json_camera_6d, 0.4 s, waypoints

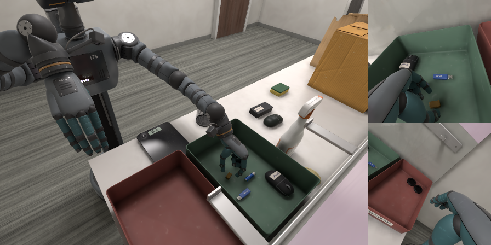R -214 17 452, -1 73 69, 59 56 -59, 96, tips 15 -12 123, 21 106 124, 4 106 125, -13 107 122, -28 104 102. L 167 175 686, -15 90 41, -92 -28 29, 22, tips 15 -21 125, 15 -72 125, 6 -44 74, -10 -40 66, -21 -39 60. Camera 634, 1 -73 -68
{"right": {"position": [-0.214, 0.017, 0.452], "rotation": [0.810, -0.394, 0.434, 0.586, 0.560, -0.585], "gripper": 0.096, "thumb": [0.015, -0.012, 0.123], "index": [0.021, 0.106, 0.124], "middle": [0.004, 0.106, 0.125], "ring": [-0.013, 0.107, 0.122], "little": [-0.028, 0.104, 0.102]}, "left": {"position": [0.167, 0.175, 0.686], "rotation": [-0.374, 0.333, -0.865, -0.915, -0.284, 0.286], "gripper": 0.022, "thumb": [0.015, -0.021, 0.125], "index": [0.015, -0.072, 0.125], "middle": [0.006, -0.044, 0.074], "ring": [-0.010, -0.040, 0.066], "little": [-0.021, -0.039, 0.060]}}

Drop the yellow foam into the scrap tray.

{"right": {"position": [-0.214, 0.017, 0.452], "rotation": [0.810, -0.395, 0.434, 0.587, 0.559, -0.586], "gripper": 0.096, "thumb": [0.015, -0.012, 0.123], "index": [0.021, 0.106, 0.124], "middle": [0.004, 0.106, 0.125], "ring": [-0.013, 0.107, 0.122], "little": [-0.028, 0.104, 0.102]}, "left": {"position": [0.165, 0.193, 0.703], "rotation": [-0.374, 0.333, -0.865, -0.915, -0.285, 0.286], "gripper": 0.022, "thumb": [0.015, -0.021, 0.124], "index": [0.015, -0.072, 0.125], "middle": [0.006, -0.044, 0.075], "ring": [-0.010, -0.040, 0.067], "little": [-0.021, -0.040, 0.059]}}
